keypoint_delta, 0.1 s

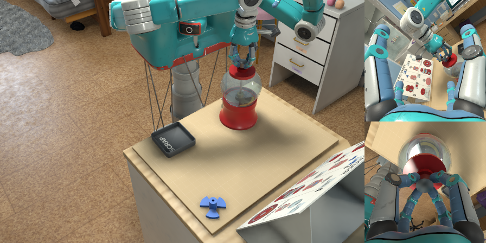R 159 623 937, 0 100 -1, -86 0 -51, 22, tips 0 -21 123, 19 0 123, 0 14 123, -16 0 122. L 277 454 1112, -60 7 -79, -80 0 60, 126, tips 0 73 123, 73 0 123, 0 -73 123, -73 0 123. Camera 863, -3 68 73, 100 4 0

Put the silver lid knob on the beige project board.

R500499501479500500523500500t500518490i470500481m500474481r523500485 L500500501500500500500499500
